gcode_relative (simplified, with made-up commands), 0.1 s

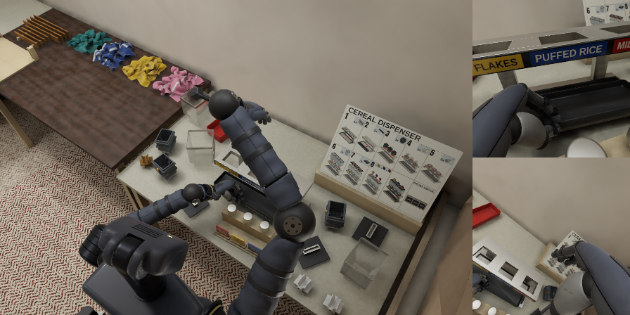R 525 35 548, 0 0 -100, 100 0 0, 96, tips 15 -12 123, 21 106 124, 4 106 125, -13 107 122, -28 104 102. L 568 113 54, 18 -54 -82, -98 -7 -17, 0, tips 15 -42 123, 24 -54 125, 7 -54 123, -10 -43 56, -22 -42 51. Base. Camera -66 -384 1337, 49 38 -78, 57 -82 -5

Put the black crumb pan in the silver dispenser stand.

T2 G91 G1 X2.4 Y0.4 Z-1.0 A0.0 B0.0 C0.0 S0.2
